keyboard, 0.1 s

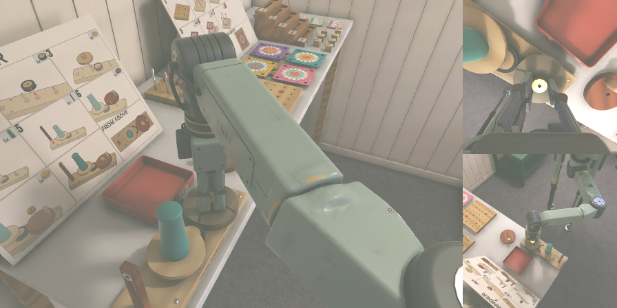R -33 423 394, 0 100 0, -17 0 99, 26. Camera 485, 1 64 77, 100 -1 0

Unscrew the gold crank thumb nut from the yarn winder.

> f1 q12 x9
